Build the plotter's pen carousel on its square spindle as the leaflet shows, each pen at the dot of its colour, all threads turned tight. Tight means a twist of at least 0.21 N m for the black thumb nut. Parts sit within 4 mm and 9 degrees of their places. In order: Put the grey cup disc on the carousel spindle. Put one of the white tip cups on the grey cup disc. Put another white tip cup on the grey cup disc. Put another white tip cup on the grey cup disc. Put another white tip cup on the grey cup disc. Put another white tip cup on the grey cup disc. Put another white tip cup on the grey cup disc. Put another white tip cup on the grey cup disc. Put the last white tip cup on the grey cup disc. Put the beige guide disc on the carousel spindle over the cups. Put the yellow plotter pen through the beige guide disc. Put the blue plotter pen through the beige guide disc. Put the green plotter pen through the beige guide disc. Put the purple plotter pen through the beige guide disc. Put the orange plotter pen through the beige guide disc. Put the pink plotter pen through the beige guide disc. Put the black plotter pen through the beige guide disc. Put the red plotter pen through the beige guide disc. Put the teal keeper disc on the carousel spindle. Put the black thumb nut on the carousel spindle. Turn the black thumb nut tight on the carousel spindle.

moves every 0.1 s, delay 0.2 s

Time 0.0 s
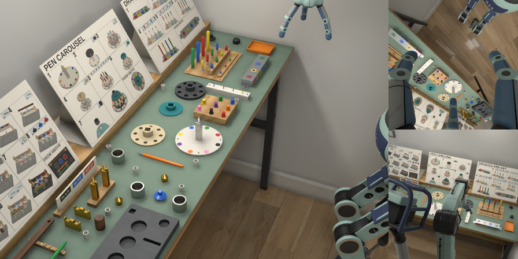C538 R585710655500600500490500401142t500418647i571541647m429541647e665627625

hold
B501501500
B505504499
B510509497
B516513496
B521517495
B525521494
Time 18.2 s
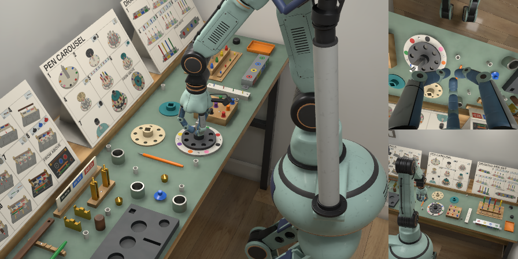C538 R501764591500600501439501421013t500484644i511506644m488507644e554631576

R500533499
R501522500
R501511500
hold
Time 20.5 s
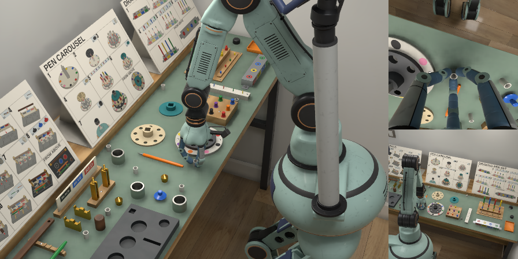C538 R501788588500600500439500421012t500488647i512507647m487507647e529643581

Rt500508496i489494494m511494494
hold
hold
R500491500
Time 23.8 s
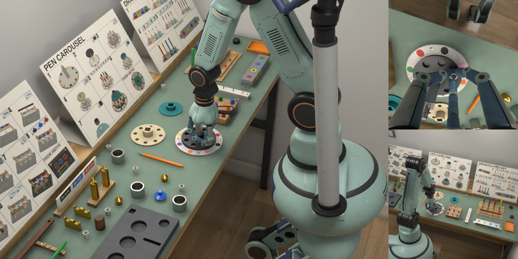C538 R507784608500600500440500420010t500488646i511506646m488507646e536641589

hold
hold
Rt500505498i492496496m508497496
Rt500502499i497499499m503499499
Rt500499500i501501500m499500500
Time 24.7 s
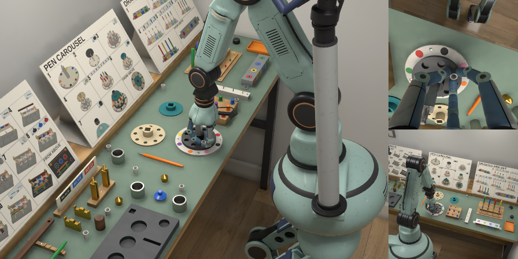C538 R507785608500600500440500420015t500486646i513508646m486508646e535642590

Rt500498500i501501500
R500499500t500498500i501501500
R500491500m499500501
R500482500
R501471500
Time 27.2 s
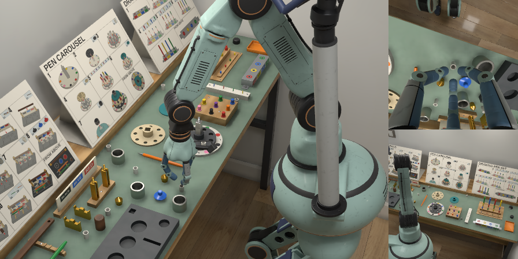C538 R490781560501600500441500419022t500481647i516509647m484509647e530642568

hold
hold
hold
R500507500
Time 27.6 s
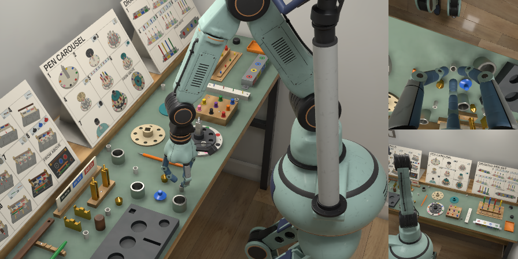C538 R490782560500600500441500419022t500481647i516509647m484509647e530642568

R500514499
R500517499
R500514500
R500508501
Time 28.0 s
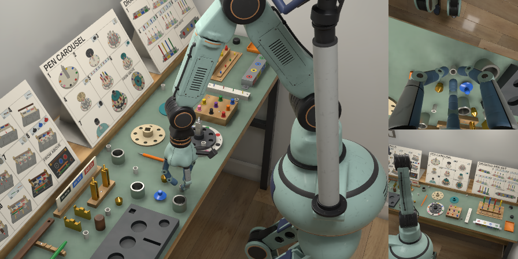C538 R490786560500600500441500419022t500481647i516509647m484509647e527643568

R500503500
hold
Rt500506500i495497500m505497500
hold
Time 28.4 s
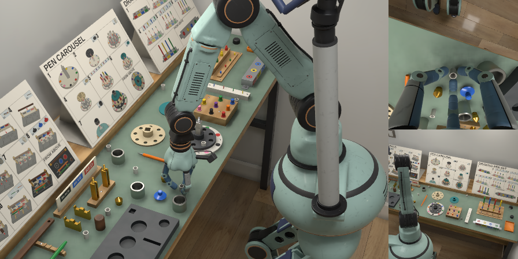C538 R490789560500600500441500419022t500481647i516509647m484509647e524646568

Rt500506499i494497499m505497499
Rt500506499i494497499m506497499
Rt500503499i496497498m504498498
Rt500506497i492495495m508495495
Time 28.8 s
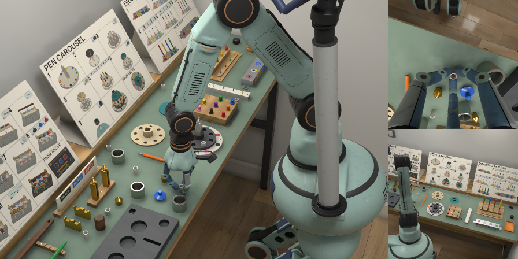C538 R490789560500600500441500419012t500487647i512507648m488507647e524646568

Rt500509495i488493492m512493492
hold
Rm511494494
Ri489493494
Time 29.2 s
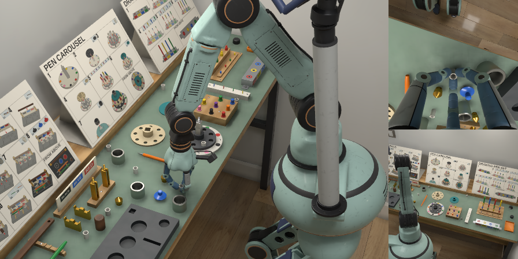C538 R490789560500600500441500419010t500487647i511507647m489506646e524646568

hold
hold
R500490500
R500479500
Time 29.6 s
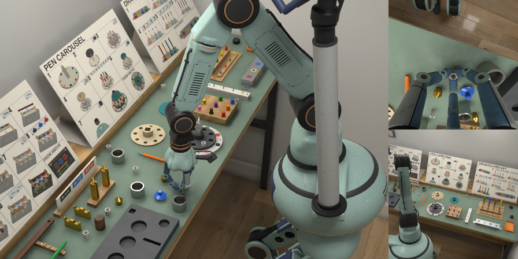C538 R490789560500600500441500419010t500487647i511506647m489507646e524646568

R500468500
R501459501
R501453503500501500500
R502452507500503500500
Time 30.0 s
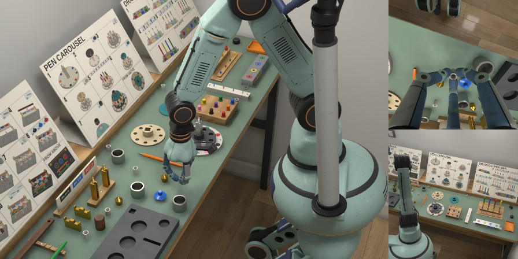C538 R490775560500600500441500419010t500487647i511506647m489507646e536638569

R504459521500508500500
R506469536500512499500
R507481546500513499500m510493495
R508491550501513500500
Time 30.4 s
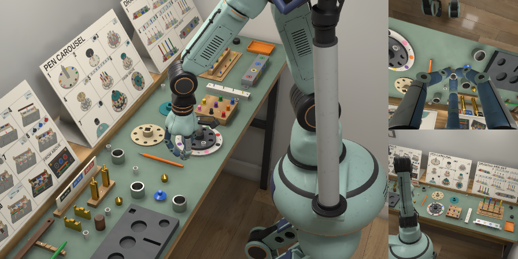C538 R491759566499600500434499425010t500487647i511506647m489507646e549632571

R509498551501514500500
R509502553501514499500
R509509552501514499500
R508516549501513500500
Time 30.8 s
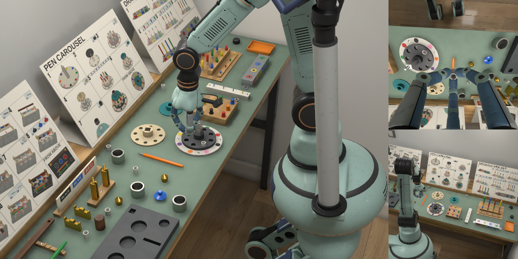C538 R495755590500600499419499441010t500487647i511506647m489506647e555631576

R506529538501512500500
R504541525501510500500
R502545513
R500542504
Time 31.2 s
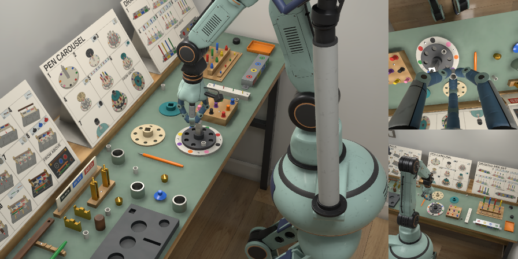C538 R498764606500600499411499455010t500487647i511506647m489506647e549633581

R500534500
R500524500
R501512500
hold
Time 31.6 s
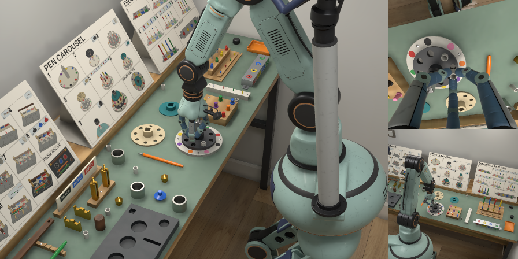C538 R498782608500600500409500457010t500487647i511506647m489506647e534642589

hold
hold
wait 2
R501501500
R501502500
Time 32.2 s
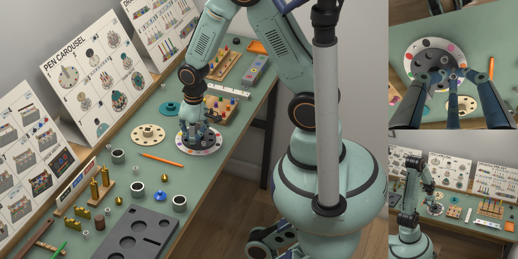C538 R499783608500600500410500457010t500487647i511506647m489506647e533642589

R500502500
R500503500
R500504500
R500504500
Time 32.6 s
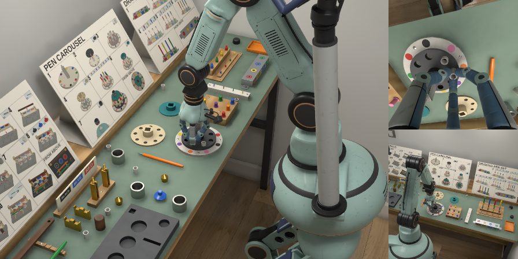C538 R499784608500600500410500457010t500487647i511506647m489506647e533642589

R500503500
R500503500
hold
R500500500t500509495i490493494m510492493
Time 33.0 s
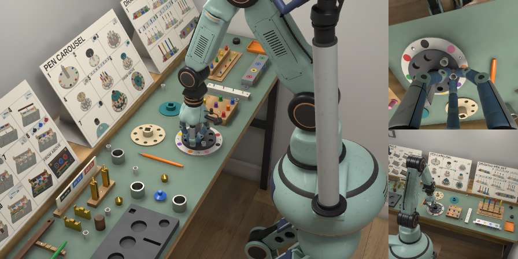C538 R499785608500600500410500457010t500487647i511506647m489506647e532643590

hold
hold
Rt500505498i495497498m505497498
Rt500501500i499500500m500501501
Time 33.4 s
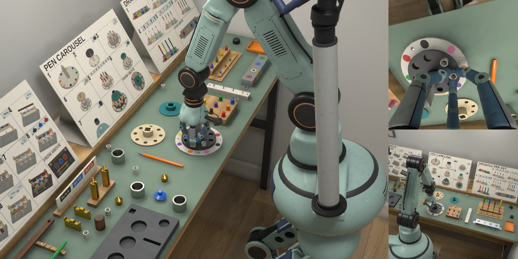C538 R499785608500600500410500457010t500487646i511506647m489506646e532643590

Rt500498500i502501500m498502500
Rt500496500i504502500m497502500
Rt500494499i505503499m495503499
hold
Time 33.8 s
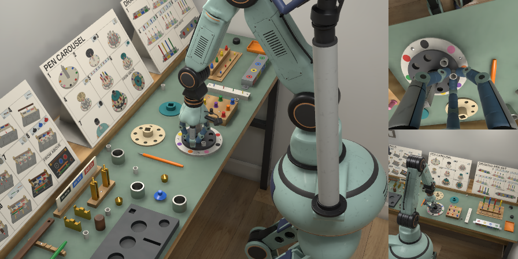C538 R499785608500600500410500457015t500485647i513508647m487508647e532643590

Rt500498500m498501500
hold
R500495500
R500487500
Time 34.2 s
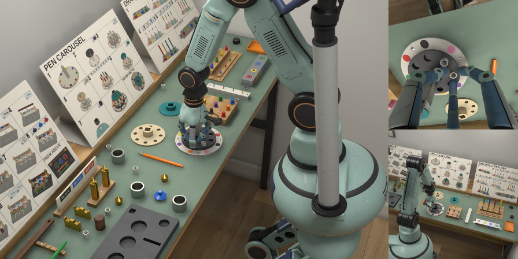C538 R499785608500600500410500457023t500480646i517510646m483510646e532643590

R501476499
R501465499
R497458498i499499500
R491455495
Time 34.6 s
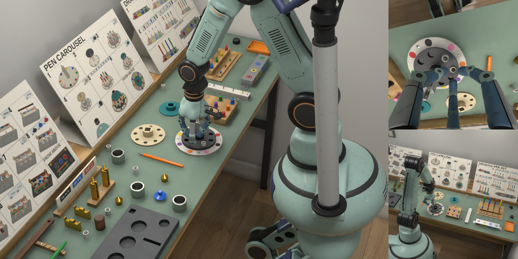C538 R499775608499600500410499457023t500481647i517510646m483509647e540638586

R481462488500500499500
R469471481
R461483476
R457492474
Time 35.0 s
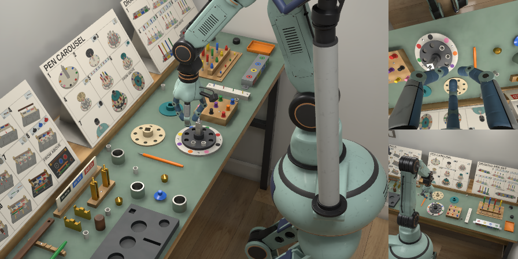C538 R491759603500600500409500457022t500481647i516509646m483509647e548633580

R456497473
R457500472
R458504473
R457510473
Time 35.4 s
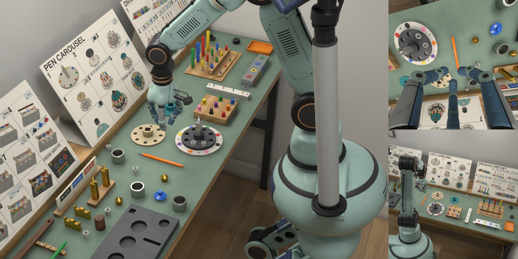C538 R475756592501600501409501457022t500481647i516509646m483509647e541636579

R461520476
R470531482
R482538489
R493541496
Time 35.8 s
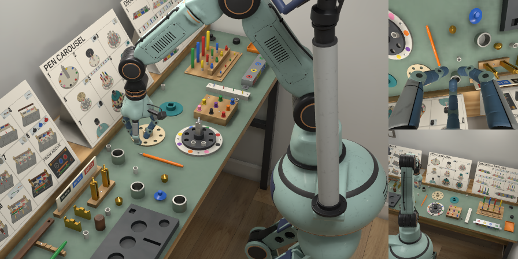C538 R457763581501600500409501458022t500481647i516509646m483509647e527644576

R498536500
R500527501
R501516500
R501507500
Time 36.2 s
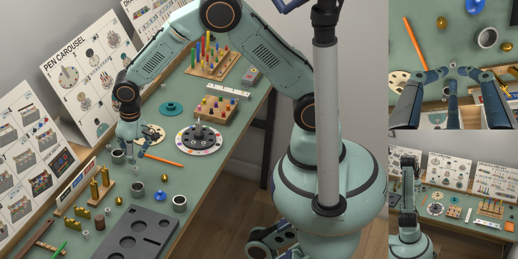C538 R454779579501600500410501457022t500481647i516509646m483509647e516653576

hold
hold
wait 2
R500507500
R500515500
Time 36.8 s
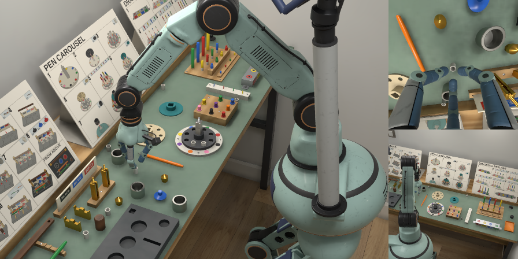C538 R454781579500600500410500457022t500481647i516509646m483509647e514655576

R500517501
R500515501
R500509500
hold
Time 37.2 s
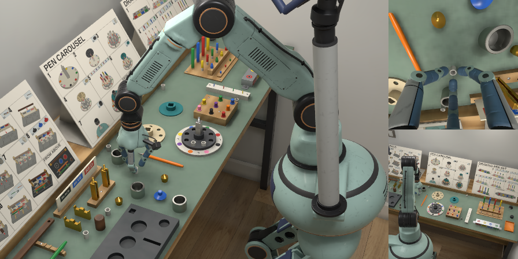C538 R454787580500600500410500457022t500481647i516509646m483509647e511659577

hold
Rt500505500i496498500m504498500
hold
Rt500505500m505498500
Rt500505500i496498500m505497500
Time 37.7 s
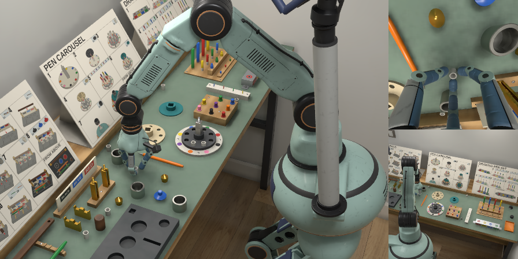C538 R454789580500600500410500457021t500482647i516509646m484509647e510659577

Rt500505500i496498500m505497500
Rt500501499i499499499m502499499
Rt500504497i495497496m506496495
Rt500507495i491494494m510494493
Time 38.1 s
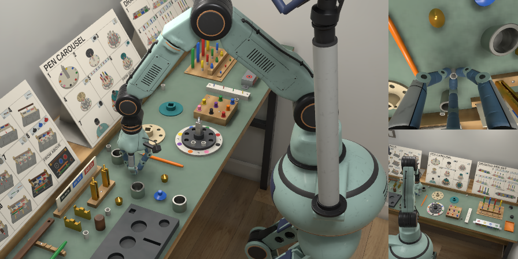C538 R454789580500600500410500457012t500487648i512507647m488507648e510659577

Rt500509495i489494494m511493493
Rt500508496
hold
Ri490495495
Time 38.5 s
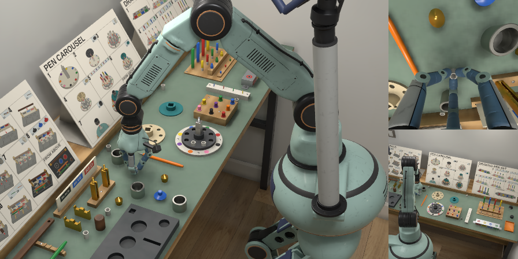C538 R454789580500600500410500457010t500488646i512506646m489507646e510659577

hold
R500499500
R500491500
R500481500
R500469500
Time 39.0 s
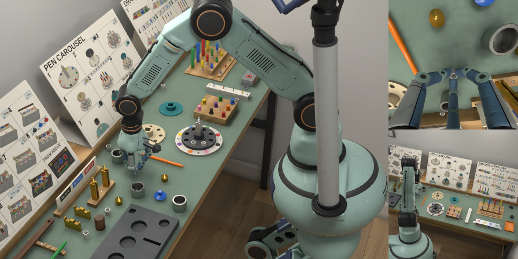C538 R454787580500600500410500457010t500488646i512506646m489507646e511658576

R500460500
R501454501500501500500
R505453503500504500500
R513459511500510500500
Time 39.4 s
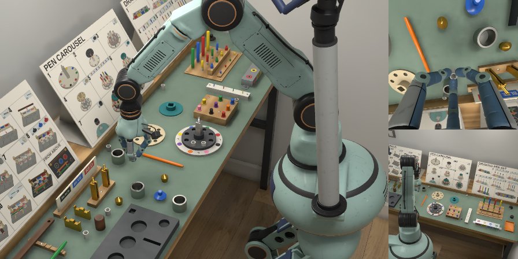C538 R454771580500600500409500458010t500488646i512506646m489507646e520650576

R522469520500515499500
R529480526500517499500
R533488529500518500500
R535494530500519500500
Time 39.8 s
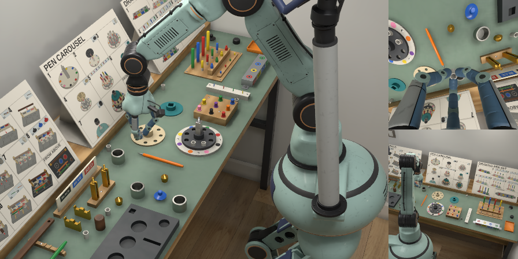C538 R461757586500600500404500473010t500488646i512506646m489507646e529643577

R535499530500518499500
R535502531500518499500i489496495m510494495
R534505531500518499500
R533510529500518499500
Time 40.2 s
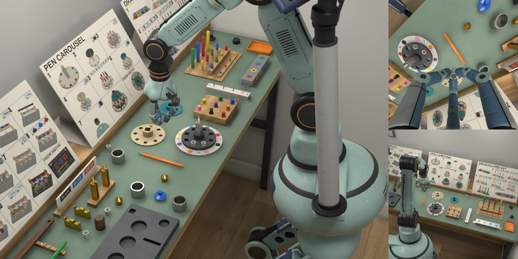C538 R478755601499600500400499504010t500488646i512506646m489507646e542636581

R531517527501518499500
R523528521501515500500
R514538513500512500500
R507542507
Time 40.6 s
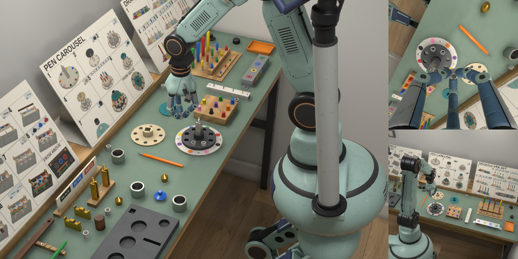C538 R491763612499600500405500530010t500488646i511507646m488507646e543636584

R502540502501502500500
R500531500
R500521499t500507497m512494494
R500511499
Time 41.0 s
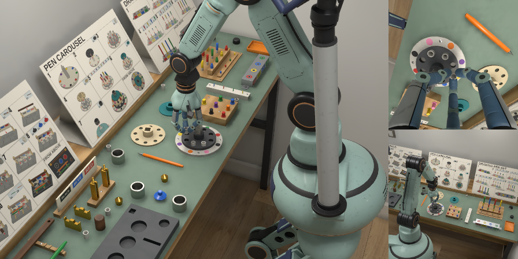C538 R493780614500600500407500536010t500488646i511507646m488507646e533643591

R500503500500500500500
hold
hold
hold
hold
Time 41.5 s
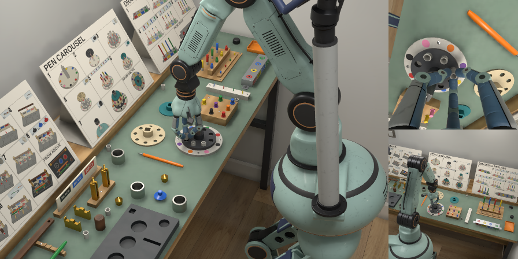C538 R493782614500600500407500536010t500488646i511507646m489507646e531644591

R500501500
R500502500
R500503500
R500504500i490494495
R500504500
R500504500
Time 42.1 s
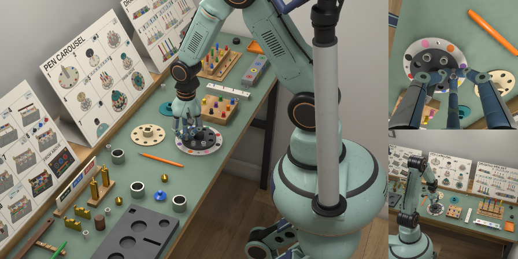C538 R493783614500600500407500536010t500488646i511507646m489507646e530645592

R500504500
R500503500
hold
hold
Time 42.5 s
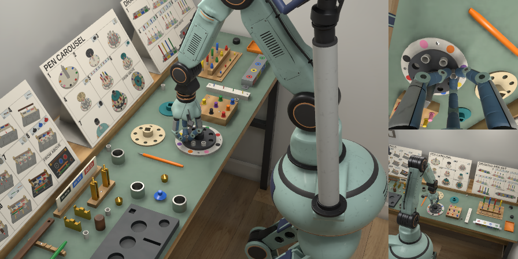C538 R493785614500600500407500536010t500487646i511506646m489507646e529646592

hold
Rt500504498i495498497m505497497
Rt500501500i499500500m501500500
Rt500498500i502501500m498501500
Rt500496500i503502500m497502500
Rt500495500i504502500m496502500
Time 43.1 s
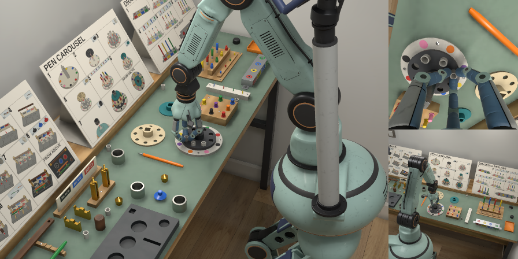C538 R493785614500600500407500536012t500487646i512507646m488507647e529646592

Rt500497500
Rt500498500
Rt500499500
R500495500t500499500
R500486500t500499500
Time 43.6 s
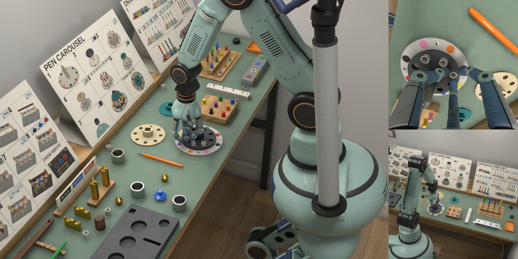C538 R493785614500600500407500536021t500482646i516509647m484510647e529646592

R501473500
R501461500
R497455495
R491454487500501500500
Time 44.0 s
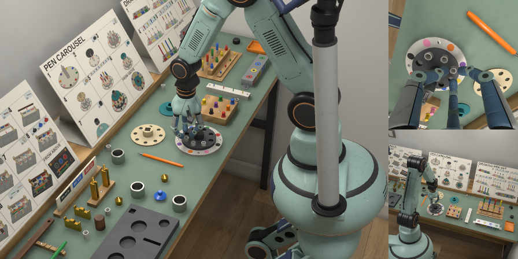C538 R493779614500600500407500536022t500481646i517509647m484510647e533642590

R484462476500502499500
R477475466500502499500
R471486458499502500500
R469493455499502500500
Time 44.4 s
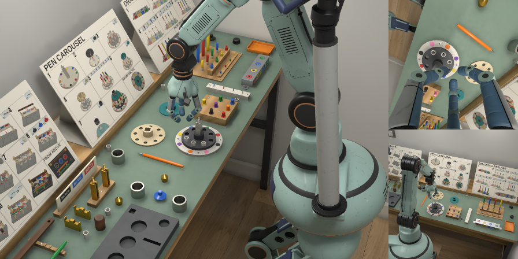C538 R488759606500600501407500537022t500481646i517509647m484510647e545635581

R469497455499502500500
R469500455499502500500
R469501454499503500500
R468501454
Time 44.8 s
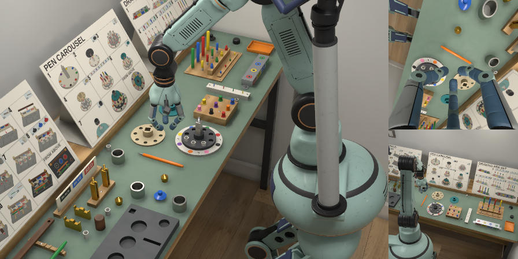C538 R475756587500600501408500540022t500481646i517509647m484510647e539637576

R469501455499502501500
R469501455499502501500
R469500454499502501500
R469500454499502501500
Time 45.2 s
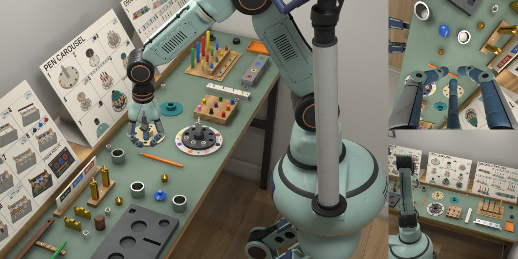C538 R463756570500600501410500543022t500481646i517509647m484510647e532640572

R469501455500502500500
R470501455500503500500
R469501454
R469501455499502501500
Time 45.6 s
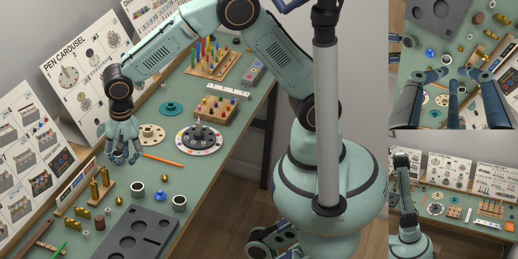C538 R448756547501600501411500546022t500481646i517509647m484510647e520650562

R470503455499502501500
R470507456499502501500
R472517459499502501500
R476529465499502501500
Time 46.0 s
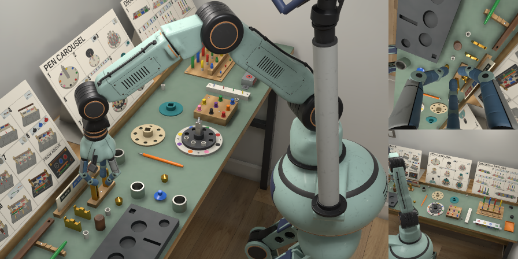C538 R435757527500600501413500549022t500481646i517509647m484510647e510662552

R483538476500502501500
R492542489
R498540498
R500530501
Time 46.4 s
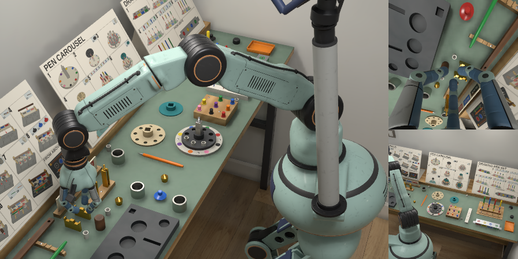C538 R427768514500600501414500552022t500481646i517509647m484510647e503675545

R500518501
R500508501
hold
hold
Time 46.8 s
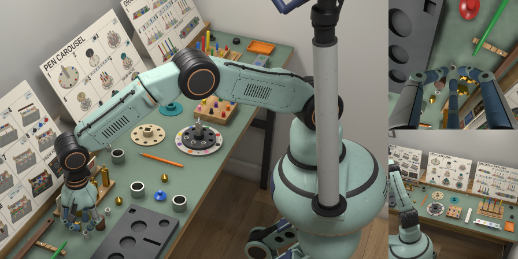C538 R426781514500600500415500552022t500481646i517509647m484510647e500681543

hold
hold
R500507500
R500515500
